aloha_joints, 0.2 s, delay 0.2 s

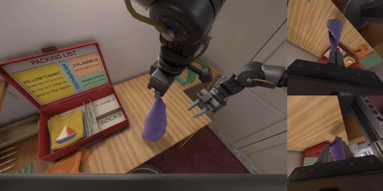R joints 91 57 -112 108 -47 35 40, 415 -249 177, -28 66 -70, -95 -31 9, 40. L joints 144 -13 -109 108 -51 40 -91, 362 -50 389, 8 12 -99, -83 56 1, 2. Torso joints 747. Base. Head 0 52. Camera 125 -1 686, 62 0 -79, 0 -100 0
[2.515, -0.222, -1.903, 1.886, -0.891, 0.707, -1.588, 0.02, 1.591, 1.000, -1.950, 1.877, -0.825, 0.613, 0.690, 0.36, 0.747, 0.000, 0.000, 0.000, 0.002, 0.906]

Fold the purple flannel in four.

[2.541, -0.218, -1.917, 1.917, -0.840, 0.659, -1.880, 0.03, 1.531, 0.971, -1.951, 1.791, -0.789, 0.774, 0.589, 0.34, 0.747, 0.000, 0.000, -0.001, 0.002, 0.906]
